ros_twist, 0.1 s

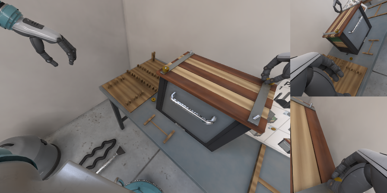R 628 -301 294, 0 0 -100, 97 24 0, 9, tips 24 37 122, 23 57 124, 7 65 125. L 406 440 341, 1 0 -100, -64 77 0, 38, tips 15 -20 124, 24 -73 125, 6 -73 125. Base. Head 20 49. Camera 172 28 556, 62 23 -75, 35 -94 0

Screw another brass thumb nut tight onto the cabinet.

right_twist: {linear: {x: 0.000, y: 0.000, z: 0.000}, angular: {x: 0.00, y: 0.00, z: 0.00}}
right_gripper: {position: 0.000}
right_thumb: {thumb_x: -0.025, thumb_y: -0.001, thumb_z: 0.006}
right_index: {index_x: -0.007, index_y: -0.018, index_z: -0.001}
right_middle: {middle_x: 0.000, middle_y: 0.000, middle_z: 0.000}
left_twist: {linear: {x: 0.000, y: 0.000, z: 0.000}, angular: {x: 0.00, y: 0.00, z: 0.00}}
left_gripper: {position: 0.038}
left_thumb: {thumb_x: 0.000, thumb_y: 0.000, thumb_z: 0.000}
left_index: {index_x: 0.000, index_y: 0.000, index_z: 0.000}
left_middle: {middle_x: 0.000, middle_y: 0.000, middle_z: 0.000}
cmd_vel: {linear: {x: 0.000, y: 0.000}, angular: {z: 0.00}}
head: {pan: 0.00, tilt: 0.00}
